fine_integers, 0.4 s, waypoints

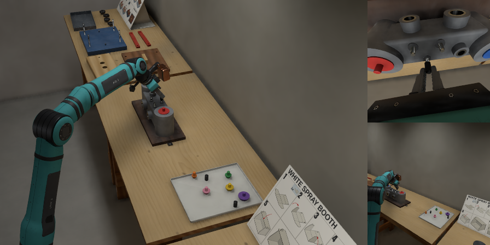R 828 465 985, 55 1 -83, -2 100 0, 15. Camera 108 -1276 2167, 35 73 -58, 90 -44 0
82819,46535,98488,-271,25531,53,1465

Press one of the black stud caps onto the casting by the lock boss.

82812,46540,96643,-272,25534,37,29
